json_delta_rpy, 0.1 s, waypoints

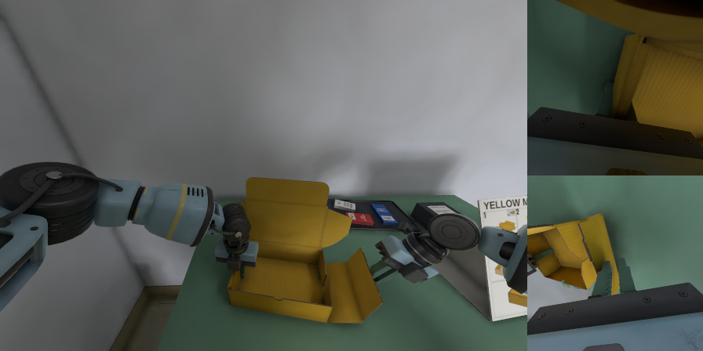R 499 -239 85, 3 50 -87, -4 -87 -50, 12. L 517 120 15, 1 1 -100, -4 -100 -1, 9. Base. Camera 191 10 528, 88 10 -46, 11 -99 0

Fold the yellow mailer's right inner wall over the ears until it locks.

{"right": {"position": {"x": 2.0, "y": 28.1, "z": 17.7}, "rotation": {"roll": -0.9, "pitch": 0.0, "yaw": 0.3}, "grip": 0.39}, "left": {"position": {"x": -0.2, "y": -2.1, "z": -7.0}, "rotation": {"roll": 0.0, "pitch": 0.6, "yaw": -0.3}, "grip": 0.00}, "base": {"forward": 0.0, "left": 0.2, "turn_left": 0.0}}
